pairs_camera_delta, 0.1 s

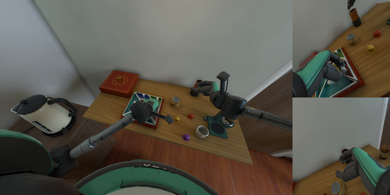R 266 -56 521, -48 -14 87, 81 -46 38, 29, tips 15 25 124, 23 69 125, 6 69 125, -10 40 66, -21 39 60. L 43 88 546, 7 58 81, -35 77 -53, 5, tips 15 -35 124, 24 -56 126, 6 -53 125, -10 -43 56, -22 -42 51. Base. Head 8 48. Camera 543, -1 -64 -77

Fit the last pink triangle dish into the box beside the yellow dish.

R: position x=+0 y=+0 z=+0 grip=+1 thumb thumb_x=-1 thumb_y=-1 thumb_z=+0 ring ring_x=+0 ring_y=+0 ring_z=+0 little little_x=+0 little_y=+0 little_z=+0 | L: position x=+0 y=+4 z=+4 grip=-5 thumb thumb_x=+3 thumb_y=-11 thumb_z=-3 index index_x=-2 index_y=+10 index_z=-4 middle middle_x=+0 middle_y=+2 middle_z=-1 ring ring_x=+0 ring_y=+0 ring_z=+0 little little_x=+1 little_y=+0 little_z=+0 | base forward=+0 left=+0 turn_left=+0.0
